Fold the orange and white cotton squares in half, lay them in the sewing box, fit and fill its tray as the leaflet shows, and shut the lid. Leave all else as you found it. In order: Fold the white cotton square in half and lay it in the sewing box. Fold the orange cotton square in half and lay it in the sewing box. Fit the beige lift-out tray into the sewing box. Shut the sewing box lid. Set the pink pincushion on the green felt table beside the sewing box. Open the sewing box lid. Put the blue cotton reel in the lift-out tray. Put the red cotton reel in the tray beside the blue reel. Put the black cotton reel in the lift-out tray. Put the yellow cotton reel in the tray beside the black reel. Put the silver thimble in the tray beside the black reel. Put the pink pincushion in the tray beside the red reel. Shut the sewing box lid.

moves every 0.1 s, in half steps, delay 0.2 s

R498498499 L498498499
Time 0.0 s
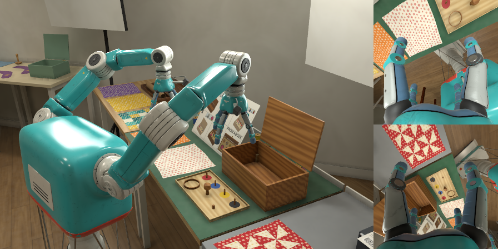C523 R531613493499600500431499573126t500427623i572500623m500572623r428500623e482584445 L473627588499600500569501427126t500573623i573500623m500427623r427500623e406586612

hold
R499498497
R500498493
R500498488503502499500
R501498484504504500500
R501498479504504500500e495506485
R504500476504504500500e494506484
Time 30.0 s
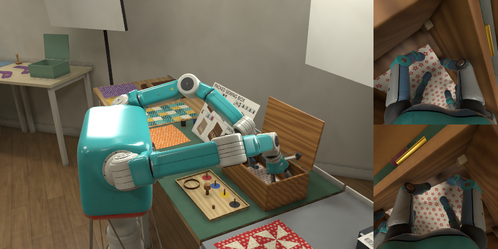C523 R588691548537591520428542445030t500478623i537500624m500521623r423500620e526621482 L572691583537591520572459556029t500521623i537500623m500479623r425500622e499611610

R456404483486502529500 L458404484487502527500
R442410491489508528500 L451410495489508528500
R427420503491514525500 L444420509490514527500
R408444521494526520500 L439442532494524520500
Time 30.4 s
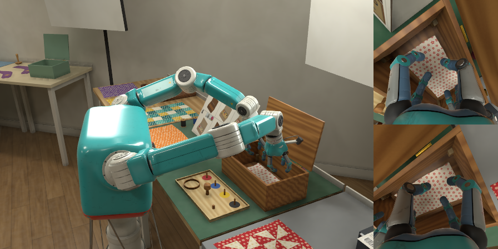C523 R581673545520597511422523442030t500478623i537500624m500521623r423500620e524613484 L565673580519597511578478558029t500521623i536500623m500479623r425500622e496604614

R391468539496534514500 L436466551497534512500
R385482549499540509500e478454512 L435480560499540509500
R385486552500542507500e475454520 L436486561500542507500
R387488553500540507500 L439490558500540504500
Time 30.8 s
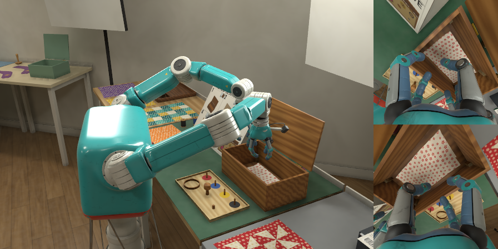C523 R561661549506600505410507457030t500478623i537500624m500521623r423500620e520603485 L552660586506600504589493544029t500521623i536500623m500479623r425500622e492596626

R390490555498538506500 L441490555500538504500
R407490547500532504500 L452490545501532506500
R432492535501524503500 L463492531501524506500
R465494518501514503500 L481496514501514503500
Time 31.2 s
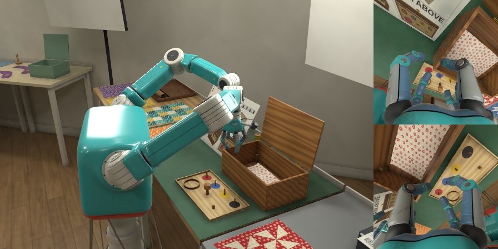C523 R537658561502600503401503485030t500478623i537500624m500521623r423500620e514594491 L539658599502600503599497515029t500521623i536500623m500479623r425500622e484591644

R487496506 L492498505
hold
hold
hold
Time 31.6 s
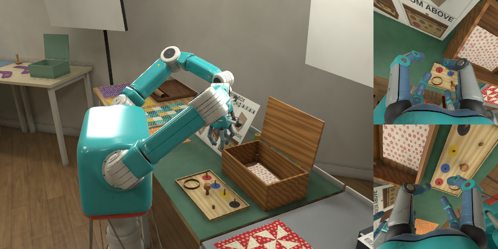C523 R528658565501600502400501497030t500478623i537500624m500521623r423500620e512591494 L534658603501600503600499503029t500521623i536500623m500479623r425500622e481591649

B500500505
B500500513
B500500523
R496498502 L496496502 B500501533
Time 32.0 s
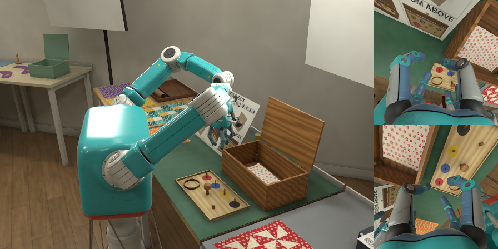C523 R528658565501600502400501497030t500478623i537500624m500521623r423500620e512591494 L534658603500600503600499504029t500521623i536500623m500479623r425500622e480591649

B500502541
B501503548
R500498500 B501505554
L499498502 B501507559
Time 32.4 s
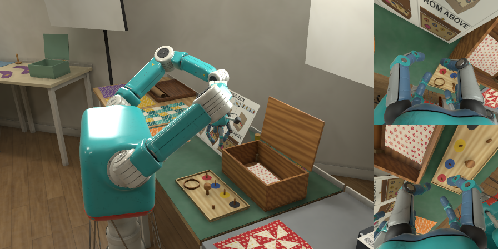C523 R526658574501600502401501488030t500478623i537500624m500521623r423500620e517591502 L529657612500600503599499513029t500521623i536500623m500479623r425500622e471591653

B501509565
R499498502 B501511568
B500514570
B500517574
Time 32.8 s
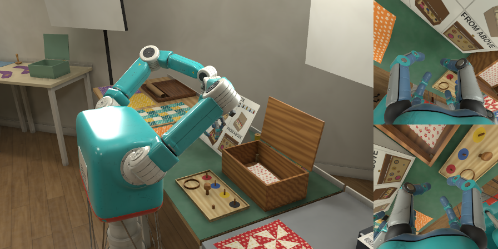C523 R521658590500600502405501470030t500478623i537500624m500521623r423500620e525591518 L516658628500600503595499531029t500521623i536500623m500479623r425500622e452591658

B500520576
R497498501 L499498502 B501523576
B502525577
B503528576
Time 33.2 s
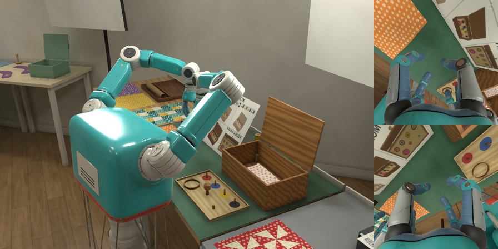C523 R510658609500600502414501449030t500478623i537500624m500521623r423500620e531592539 L498658645499600503586499552029t500521623i536500623m500479623r425500622e429591659

B504531573
B505534569
R499498502 B506536557
B506539545
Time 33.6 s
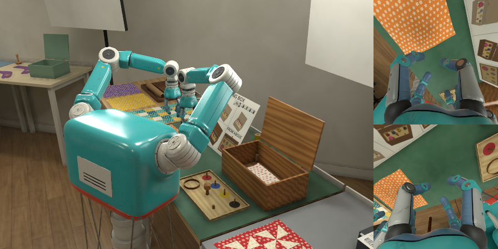C523 R497658624499600502427501432030t500478623i537500624m500521623r423500620e531591564 L477658656498600503573499568029t500521623i536500623m500479623r425500622e403591655

B505541536
B504544527
B504545525
B503547522
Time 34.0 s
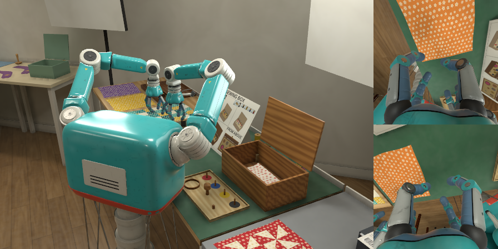C523 R479658639499600502445501417030t500478623i537500624m500521623r423500620e528591585 L453658666498600502555499584029t500521623i536500623m500479623r425500622e384591648

R498498499 B503548508
L504498498 B502549503
R500496496
hold
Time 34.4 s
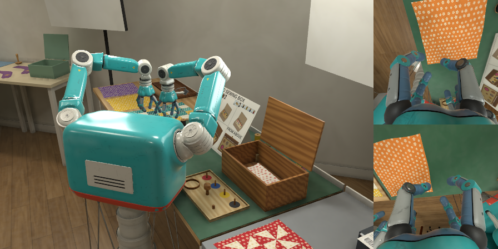C523 R472658644499600502453501412030t500478623i537500624m500521623r423500620e526591594 L443658668498600502547500588029t500521623i536500623m500479623r425500622e376591644

hold
hold
hold
hold
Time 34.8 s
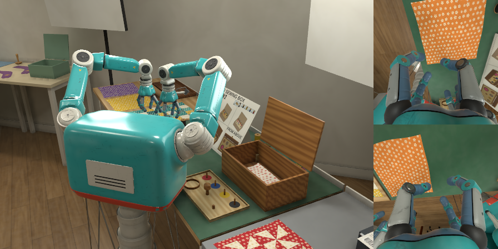C523 R473658644498600502452501412030t500478623i537500624m500521623r423500620e526591594 L445658668498600502548500588029t500521623i536500623m500479623r425500622e377591645

hold
hold
hold
R492502516500510500500t500499500i519500502m500502500r482500489 L501502527500510500500t500502500i519500502m500498500r479500486 B500500500
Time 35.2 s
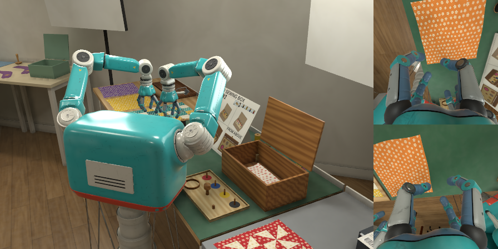C523 R473658643498600502452501412030t500478623i537500624m500521623r423500620e526591594 L444658668498600502548499588029t500521623i536500623m500479623r425500622e377591645

R483508537500524500500i558500486 L507508559500524500500i558500487
R475516557500534500500i551500488r485500490 L510516592500534500500i552500488r482500488
R473522571500542500500t500499500r493500495 L514522604500542500500i539500484
R471538570500542500500i512500492 L516536601501540498500
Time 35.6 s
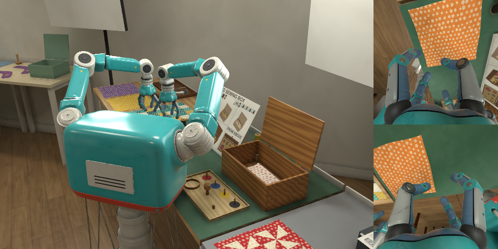C523 R471659647499600502445501417032t500478623i556500626m500522623r410500614e523593596 L445659675498600502555500584032t500523623i555500626m500477623r411500614e379594647

R472554561502536501500i507500496 L513554587503536499500i508500494
R482574539502522501500 L509574556503524499500i505500496
R494584517503510499500i504500497 L506586523502510501500i503500498
R498574503i503500498 L502574504
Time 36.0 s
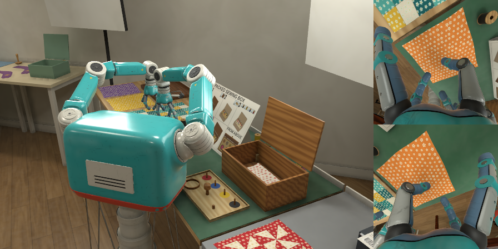C523 R466668662499600501423500437033t500477623i591500612m500523623r405500609e510603604 L448667696498600502577500564033t500523623i594500611m500477623r404500608e389608653

R497554498500500500500 L498554499501500498500
R499528497 L499526497
L499508497
hold
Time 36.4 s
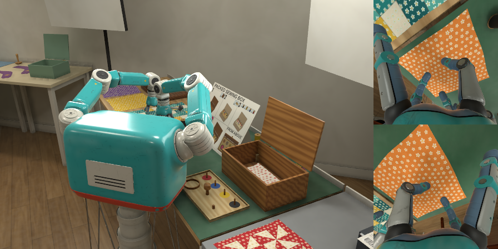C523 R465684665499600502420501440033t500477623i596500609m500523623r405500610e508612608 L449684699498600502579500561033t500523623i596500609m500477623r404500608e391617656

hold
R498500499 L498500499
R498516499 L500516500498502499500
R499536497498500499500 L500534500
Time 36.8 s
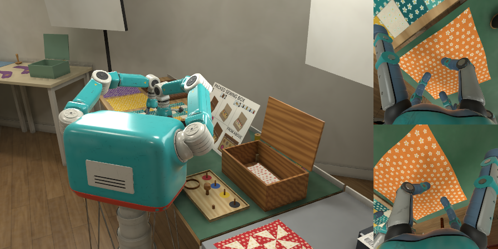C523 R465685665499600502420501440033t500477623i596500608m500523623r405500610e508612608 L449685699499600502579500561033t500523623i596500609m500477623r404500608e391617656

R498552496497502498500 L498552499497502498500
R497558498 L498560499
R497554498 L498554499
R499540497500500500500 L497540501
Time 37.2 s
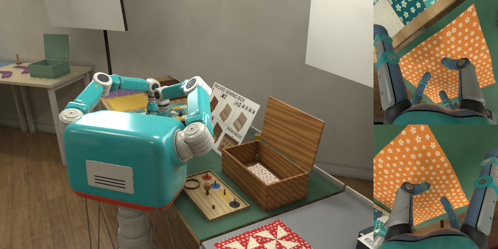C523 R465693664500600500420500441033t500477623i596500608m500523623r405500610e507617609 L449693699500600501580500560033t500523623i596500609m500477623r404500608e392622657

R499524497 L498524499500500500500
R498510499 L498510499
R500502500 L499504497
R501504498 L499504497
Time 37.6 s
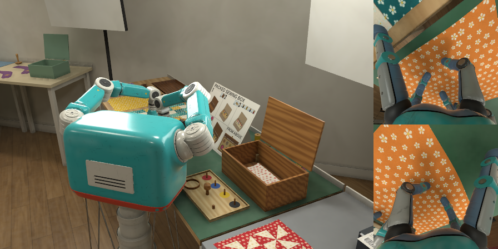C523 R464702664500600500419500441033t500477623i596500609m500523623r405500610e506622610 L449703699500600500580500559033t500523623i596500609m500477623r404500608e392628658

hold
hold
R500502500
Rt500502499m500497499r499500499 Lm500500501
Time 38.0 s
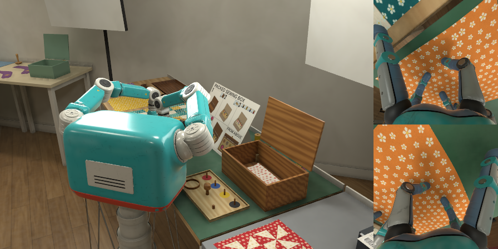C523 R464703664500600500419500441033t500476623i596500609m500523622r405500610e506623610 L448703699500600500580500559033t500523623i596500609m500477623r404500608e392628658

Rt500506498i497500503m500492498r501500501
Rt500507498i495500504m500491497r505500504
Rt500506498i495500504m500491497r507500505
R501500498i495500504m500495498r506500505
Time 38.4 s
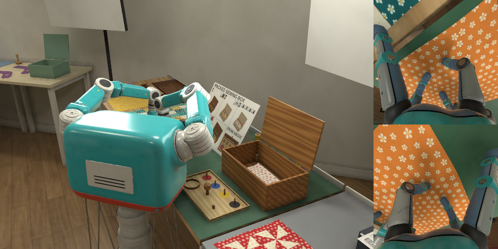C523 R464703664500600500419500441030t500478622i596500609m500521622r405500610e506623611 L448703699500600500580500559033t500523623i596500609m500477623r404500608e392628658

Rt500494502i503500498m500508503r498500498
Rt500492503i505500496r493500494
Rt500499503m500502503 Lt500495500m500504501
Rt500501502
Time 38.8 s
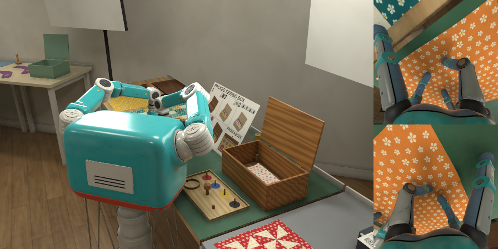C523 R464703664500600500419500441019t500483621i591500613m500515620r410500614e506623611 L448703699500600500580500559033t500523623i596500609m500477623r404500608e392628658

Rt500503501 Lt500494500m500505500
Rt500505500m500497501 Lt500494500m500500499
Rt500506500m500496501 L502504501t500495500m500499500
L502502501t500494500m500499500
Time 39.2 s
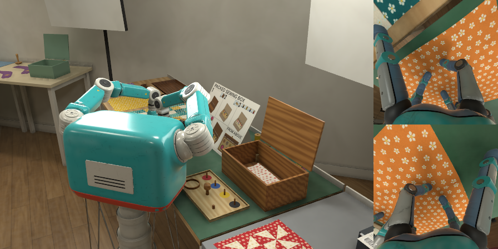C523 R464702664500600500419500441024t500481623i596500609m500518623r408500612e506623610 L448703699499600500580500559027t500519623i596500609m500479624r404500608e392628658

Rt500505500m500501500 Lt500494500
Rt500506500m500501500 Lt500494500
Rt500506500 L498504499t500494499
R501502498t500506500 Lt500494499
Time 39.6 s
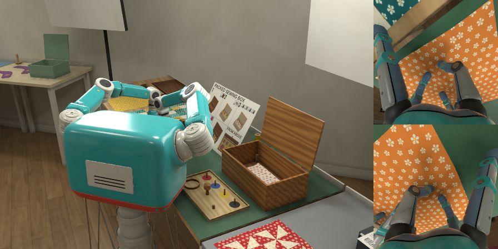C523 R464702664500600500419500441016t500487624i596500609m500516623r408500612e506623610 L449703699500600500580500559022t500513624i596500609m500478623r404500608e393628658

Rt500502499m500497499 Lt500494500
Rt500507496i499500501m500488495r497500498 L498502499t500495500
Rt500512493i496500503m500481491r500500499 Lt500495500
Rt500513492i493500505m500480489r503500502 Lt500494499
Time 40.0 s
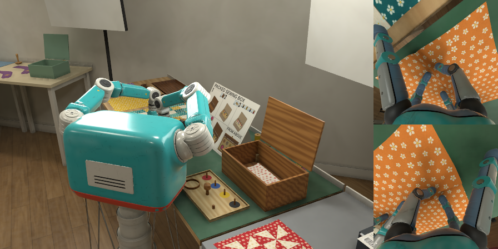C523 R464702664500600500419500441012t500492624i596500609m500517623r408500612e506623610 L449703699500600500580500559015t500507623i596500609m500478623r404500608e393628658

R500500500m500486492r505500504 Lt500498499m500503499
R500500500i495500504r505500504 Lt500493496i499500501m500512496r502500501
Ri494500504r506500504 Lt500490492i496500503m500519492r505500504
R500502500r506500504 L499502497t500488492i494500505m500519491r505500504
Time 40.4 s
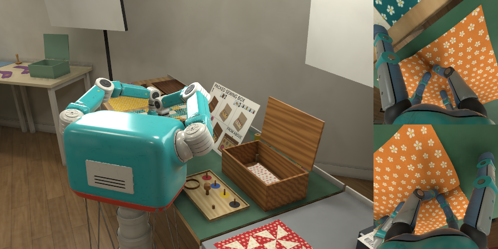C523 R464703664500600500419500441000t500497621i590500613m500510620r409500613e506623611 L449703699500600500580500559010t500501623i596500609m500478623r404500608e393628658

Ri494500504r506500504 Li494500505r505500504
Ri494500503r506500503 L500500500i495500504r505500504
Ri494500503 L500502500i495500504r505500504
R500504500i495500503 Li496500503r506500504
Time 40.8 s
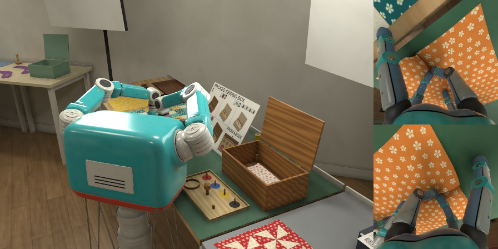C523 R464703664500600500419500441000t500497621i584500617m500510620r416500618e506623611 L449703699500600500580500559000t500498620i591500613m500485621r409500612e393628658

Ri495500502r504500502 L498504499i497500502r506500504
Ri496500502r504500502 Lr506500504
Lr506500503
Li498500501
